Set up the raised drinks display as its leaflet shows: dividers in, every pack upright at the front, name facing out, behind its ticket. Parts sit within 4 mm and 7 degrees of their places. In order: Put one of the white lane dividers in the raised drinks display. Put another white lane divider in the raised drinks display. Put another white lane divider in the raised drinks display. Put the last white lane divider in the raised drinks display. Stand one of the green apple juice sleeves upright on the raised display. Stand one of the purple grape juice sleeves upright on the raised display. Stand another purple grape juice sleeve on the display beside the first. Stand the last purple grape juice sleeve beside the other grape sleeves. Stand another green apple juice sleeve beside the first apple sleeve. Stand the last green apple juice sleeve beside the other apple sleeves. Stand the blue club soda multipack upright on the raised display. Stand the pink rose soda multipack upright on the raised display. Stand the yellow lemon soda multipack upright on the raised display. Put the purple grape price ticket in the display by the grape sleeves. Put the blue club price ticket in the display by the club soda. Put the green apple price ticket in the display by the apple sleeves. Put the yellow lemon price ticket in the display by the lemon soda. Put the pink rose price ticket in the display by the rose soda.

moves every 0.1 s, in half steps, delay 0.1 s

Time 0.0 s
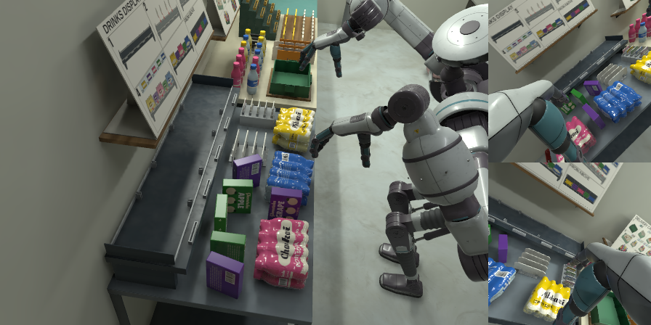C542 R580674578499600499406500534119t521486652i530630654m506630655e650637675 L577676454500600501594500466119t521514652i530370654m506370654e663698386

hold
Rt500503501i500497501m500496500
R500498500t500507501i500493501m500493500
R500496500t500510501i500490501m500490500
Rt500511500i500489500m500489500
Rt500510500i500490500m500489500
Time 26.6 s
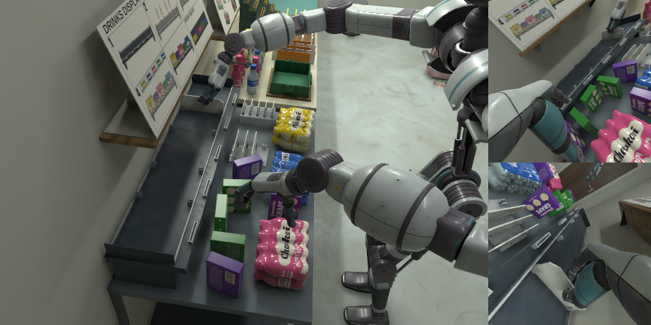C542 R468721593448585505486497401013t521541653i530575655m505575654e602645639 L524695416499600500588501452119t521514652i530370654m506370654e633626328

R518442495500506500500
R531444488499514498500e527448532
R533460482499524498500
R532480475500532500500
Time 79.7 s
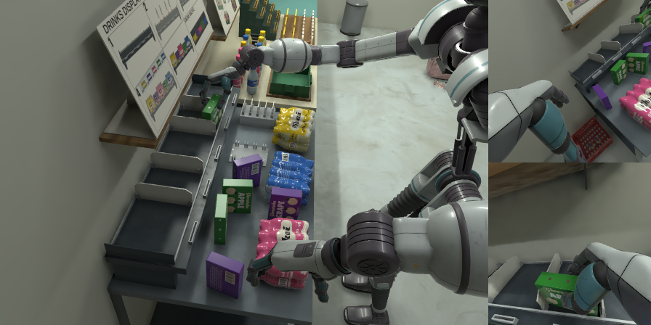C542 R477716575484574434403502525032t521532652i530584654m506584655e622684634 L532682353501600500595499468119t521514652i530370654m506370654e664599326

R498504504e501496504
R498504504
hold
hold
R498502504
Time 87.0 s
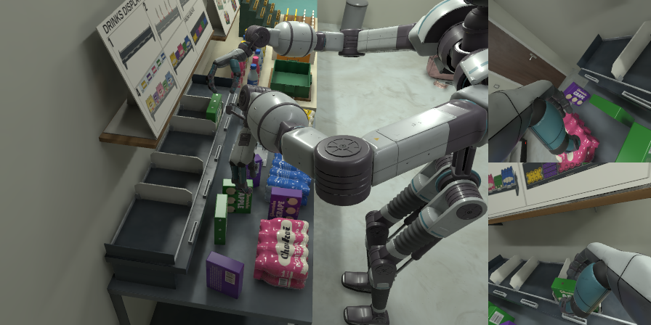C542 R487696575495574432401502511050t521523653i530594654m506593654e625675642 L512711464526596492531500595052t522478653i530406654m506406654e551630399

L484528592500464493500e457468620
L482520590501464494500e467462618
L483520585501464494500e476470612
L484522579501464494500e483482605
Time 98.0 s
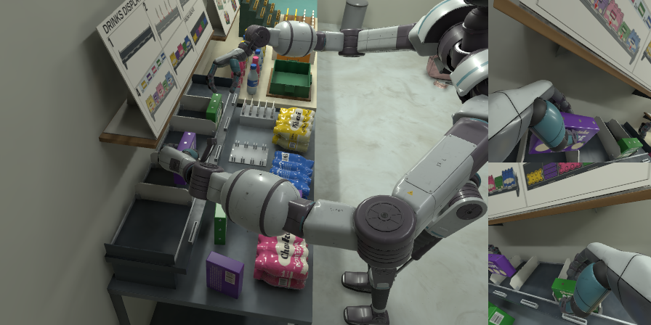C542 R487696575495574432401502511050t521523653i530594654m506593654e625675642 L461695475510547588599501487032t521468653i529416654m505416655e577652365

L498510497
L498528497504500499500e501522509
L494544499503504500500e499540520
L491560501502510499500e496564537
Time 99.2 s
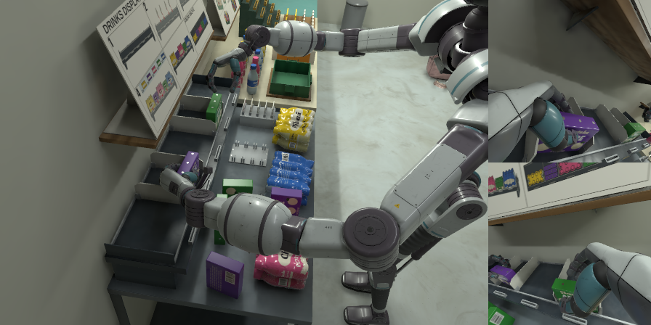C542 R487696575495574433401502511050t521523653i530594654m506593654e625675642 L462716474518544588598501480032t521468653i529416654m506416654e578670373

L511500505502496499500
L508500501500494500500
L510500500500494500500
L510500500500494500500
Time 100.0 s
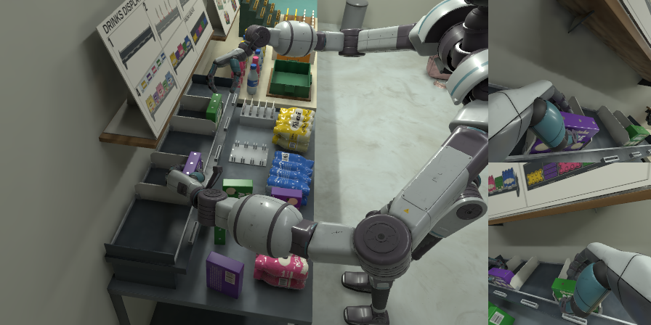C542 R487696575495574432401502511050t521523653i530594654m506593654e625675642 L465716473510544589599501488032t521468653i529416654m506416654e582669368

hold
L502502499t503465488
hold
L502504499t501482495i500512497m500507498
Lt501500500i500501500m500501500
L500504500t500501500i500499500m500499500
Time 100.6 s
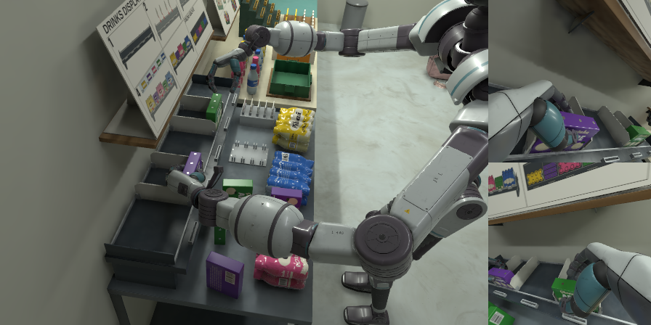C542 R487696575495574432401502511050t521523653i530594654m506593654e625675642 L465716473510544589599502488033t522468653i530415655m506415655e583669368

hold
Lt499500500i500499500m500499500
Lt499501500
Lt499505500i500496500m500496500
Lt500509499i500491499m500491499
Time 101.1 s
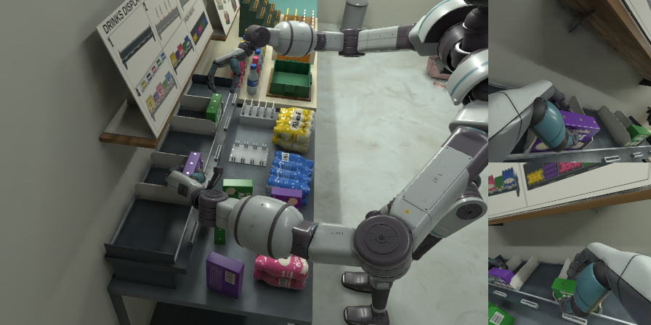C542 R487696575495574433401502510050t521523653i530594654m506593654e625675642 L465717473510544589599501488037t522470653i530413655m506413655e583669368

Lt500507500
Li500496500m500497500
Li500501500
hold
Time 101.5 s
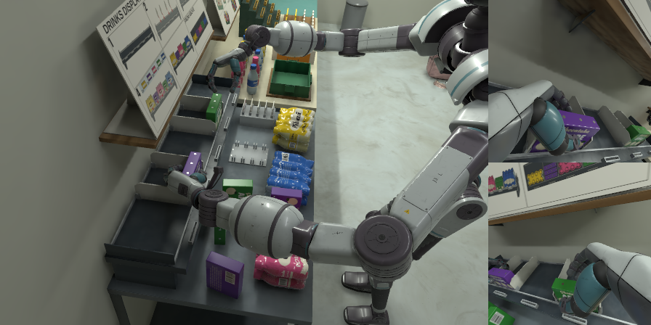C542 R487696575495574433401502511050t521523653i530594654m506593654e625675642 L465717473510544589599501488051t521478653i530406654m506406655e583669368

Lt500499500
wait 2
L500480500t500501501i500499501m500499500
L503456500t500501501e496466483
L509432499t500501500i500499500e498448472
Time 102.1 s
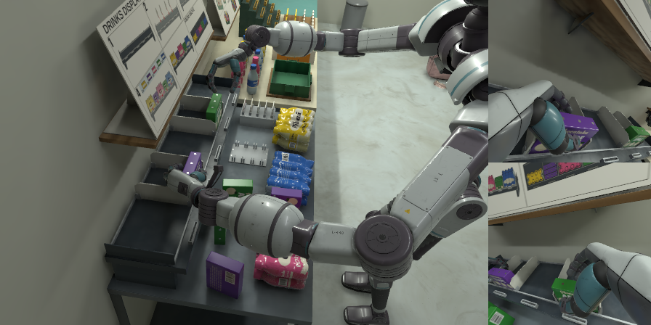C542 R487696575495574432401502510050t521523653i530594654m506593654e625675642 L465712473510544589599501488052t521478654i530406655m506406655e582666367

L519424496e505440465
L532428487500496493500
L542440480501492484500
L535466473500486476500
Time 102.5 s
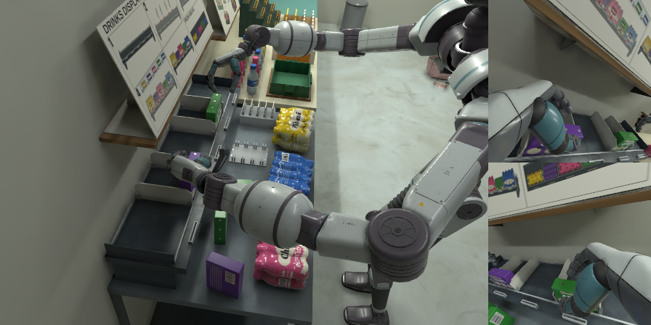C542 R487696575495574432401502510050t521523653i530594654m506593654e625675642 L472698471509543590600496492052t521478653i530406654m506406655e585651357

L519486472501482470500
L510496469499482467500
L512502465498484465500
L511500460495484465500e498420490
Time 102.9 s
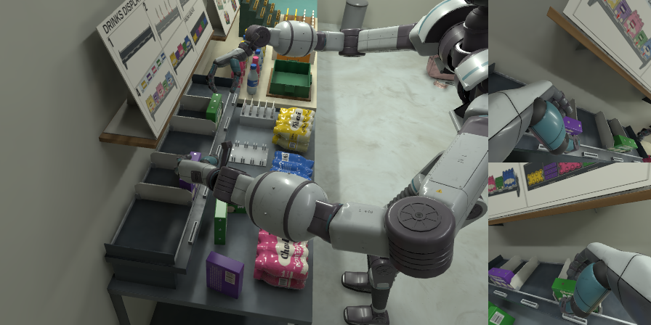C542 R487696575495574432401502511050t521523653i530594654m506593654e625675642 L475696464507541591596473505053t521479653i530406654m506406655e586635352

L515504455492486464500e498424494
L515506451489488466500
L515508448486488466500
L517516444483490465500
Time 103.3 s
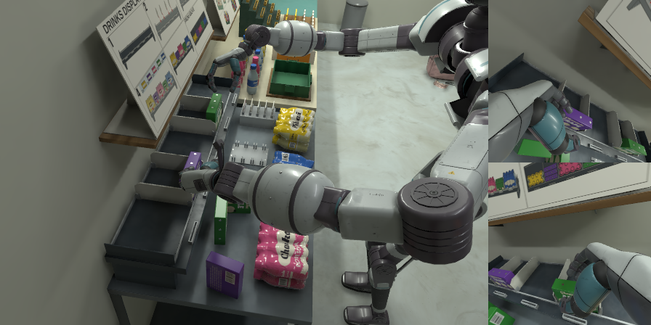C542 R487696575495574432401502510050t521523653i530594654m506593654e625675642 L479698454509544589585450517053t521479653i530406654m506406655e587621351

L516514443480492468500
L518516439475494468500
L519516436472494471500
L520520435468496476500
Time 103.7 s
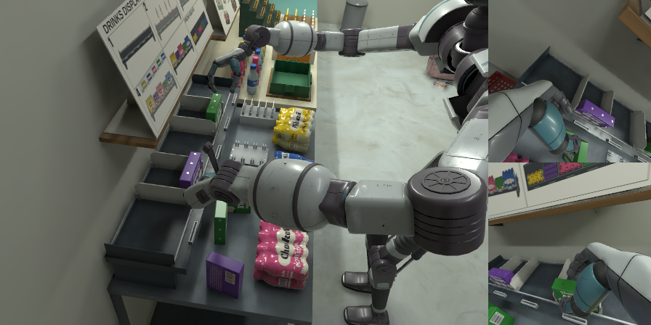C542 R487696575495574432401502511050t521523653i530594654m506593654e625675642 L483702441514555582570435531053t521479653i530406654m506406655e588615350

L521522436466496480500e500478503
L521524439464496484500e498490501
L519524443461494486500e498498501
L519526447460494491500
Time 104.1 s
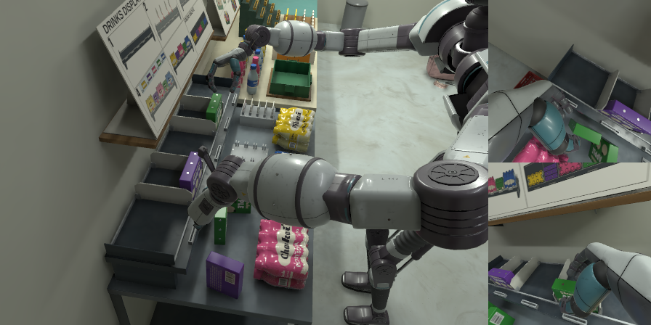C542 R487697575495574433401503510050t521523653i530594654m506593654e625675642 L488708426519572567559437550053t521479653i530406654m506406655e589612350

L517520451461494496500e497498502
L520524455462494497500e497504502
L517526459461492500500
L515522463461490503500
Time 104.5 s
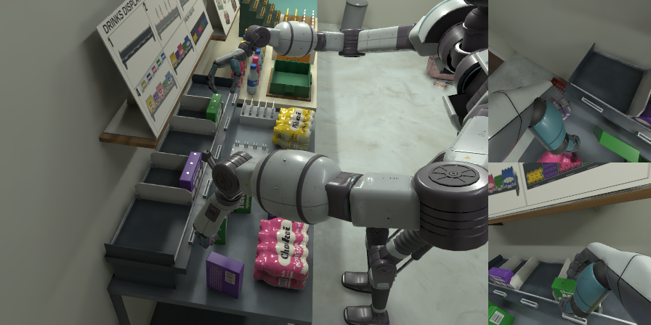C542 R487696575494574432401502511050t521523653i530594654m506593654e625675642 L492713415516587547555453569053t521479653i530406654m506406655e589612350

L516526467461488503500e489512508
L515526473463486506500
L513526476464486508500
L511524478464486508500
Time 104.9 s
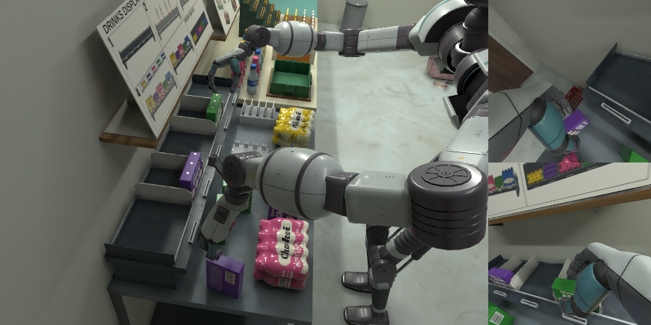C542 R487696575495574433401502510050t521523653i530594654m506593654e625675642 L494719407508597523548476584053t521479653i530406654m506406655e586613351

L511526480467484508500e477524519
L511528485471486508500e478530518
L509530489476488507500
L505534494483492504500
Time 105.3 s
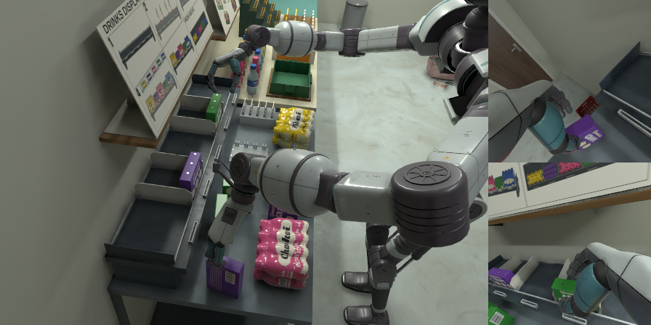C542 R487696575495574433401502511050t521523653i530594654m506593654e625675642 L496724402501600503539497592053t521479653i530406654m506406655e582617355

L502538499
L501526502
hold
hold
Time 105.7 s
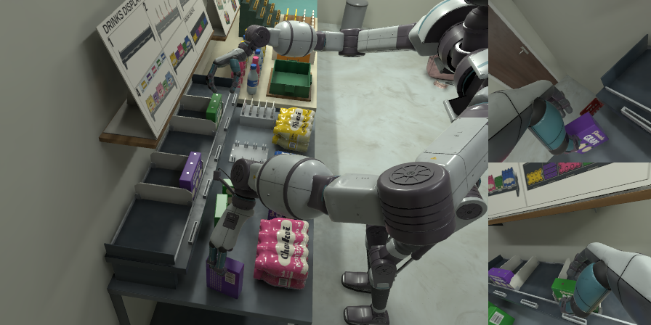C542 R487696575495574433401502511050t521523653i530594654m506593654e625675642 L497729402500600500538500593053t521479653i530406654m506406655e579620357

hold
L504520502
L504542502501498502500
L504560502e486522512
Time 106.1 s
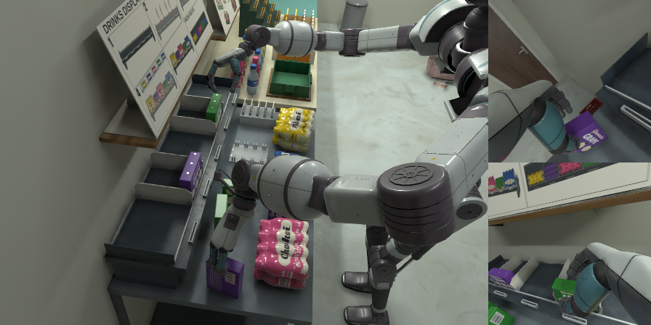C542 R487696575495574433401502511050t521523653i530594654m506593654e625675642 L497734402500600500537500593053t521479653i530406654m506406655e579622358

L500562500e484522516
L500554500e486522515
L500540500e491516511
L503524500
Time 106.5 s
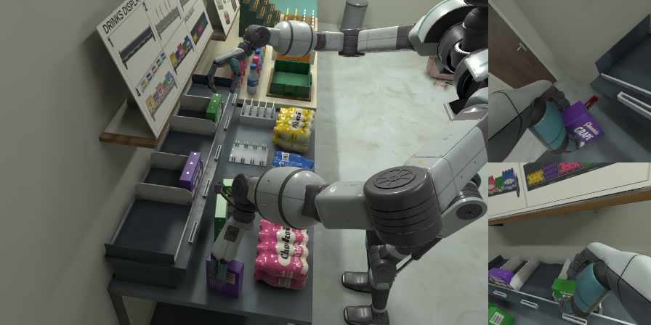C542 R487696575495574433401502511050t521523653i530594654m506593654e625675642 L497745402500600501537500593053t521479653i530406654m506406655e576626361

hold
hold
hold
Lt500498500i500501500m500502500
Lt500495500i500504500m500505500
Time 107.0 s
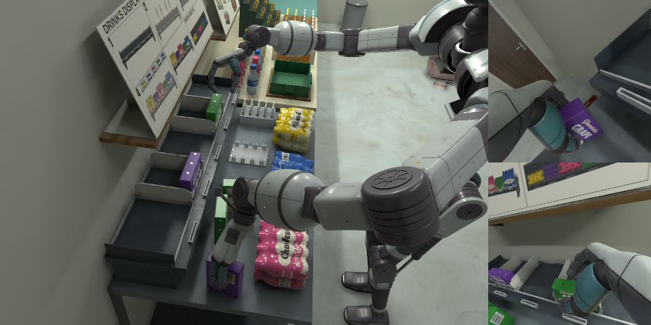C542 R487696575495574433401502511050t521523653i530594654m506593654e625675642 L498746402500600501537500593052t521478653i530406654m506406655e576627361

Lt500495500m500505500
Lt500495500i500504500m500505500
Lt500496500i500504500m500505500
Lt500496500i500504500m500505500
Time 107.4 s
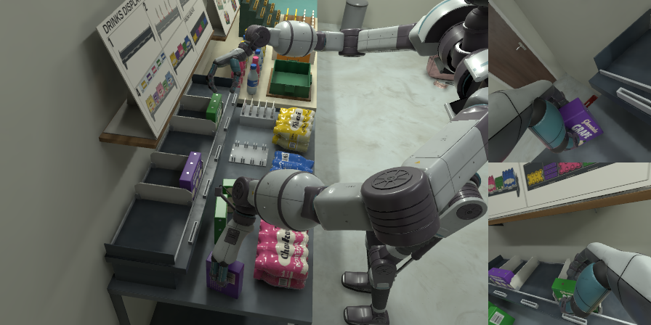C542 R487696575495574433401502511050t521523653i530594654m506593654e625675642 L498746402500600501537500593041t521473653i530411654m506412655e576627361

Lt500496500i500504500m500506500
Lt500496500i500504500m500500499
Lt500501500i500504500
Lt500499500i500499500m500502499
Lt501487497i500507498m500508498
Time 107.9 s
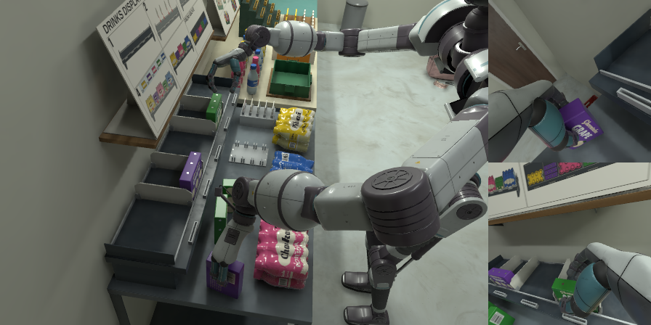C542 R487696575495574433401502511050t521523653i530594654m506593654e625675642 L498746402500600501537500593037t521471653i530414655m506413654e576627361

Lt502472492i500516495m501511497
Lt504463487i500523493m501514496
hold
hold
L498478501m500514495
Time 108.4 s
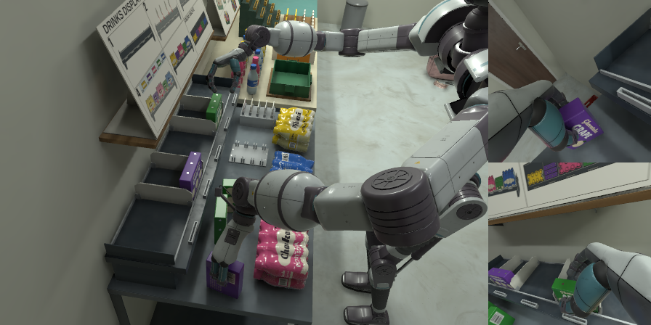C542 R487696575495574433401502510050t521523653i530594654m506593654e625675642 L498746402500600500537500593032t522467653i530416654m506415654e576627361

L498456501
L498442501500508500500
L502444503500516500500
L502462503500526500500
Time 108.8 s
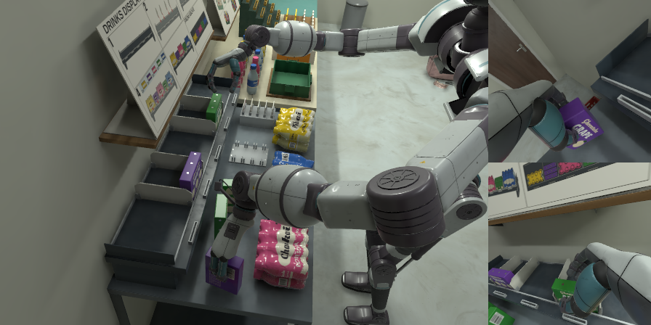C542 R487696575495574432401502511050t521523653i530594654m506593654e625675642 L497738402500600500541500591032t522467653i530416654m506415654e579623357

L499482506500534500500e531504471
L501498504500538500500
L499498506500540500500
L499494508501540502500
